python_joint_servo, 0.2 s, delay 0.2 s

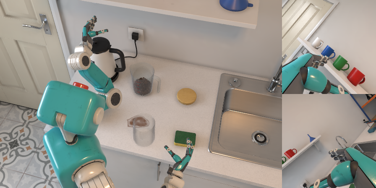R joints 4 23 16 131 -98 50 -119, 320 -117 400, 18 98 14, 98 -18 3, 63, tips 10 -8 81, 14 69 82, 3 70 83, -8 70 80, -19 69 68. L joints 61 11 33 140 -11 -89 65, 280 354 574, 98 12 17, 14 -98 -11, 63, tips 10 8 81, 14 -69 82, 3 -70 83, -8 -70 80, -19 -69 68. Torso joints 590. Camera -26 -520 1320, 29 55 -78, 87 -49 -1
right.servo_j([0.066, 0.405, 0.274, 2.291, -1.707, 0.871, -2.079])
right.gripper.move(0.063)
right.move_thumb(0.010, -0.008, 0.081)
right.move_index(0.014, 0.069, 0.082)
right.move_middle(0.003, 0.070, 0.083)
right.move_ring(-0.008, 0.070, 0.080)
right.move_little(-0.019, 0.069, 0.068)
left.servo_j([1.059, 0.199, 0.575, 2.440, -0.199, -1.561, 1.129])
left.gripper.move(0.063)
left.move_thumb(0.010, 0.008, 0.081)
left.move_index(0.014, -0.069, 0.082)
left.move_middle(0.003, -0.070, 0.083)
left.move_ring(-0.008, -0.070, 0.080)
left.move_little(-0.019, -0.069, 0.068)
torso.move(0.590)

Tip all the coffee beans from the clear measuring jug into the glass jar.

right.servo_j([0.067, 0.455, 0.259, 2.301, -1.702, 0.829, -2.048])
left.servo_j([1.104, 0.170, 0.588, 2.441, -0.213, -1.568, 1.080])
torso.move(0.547)
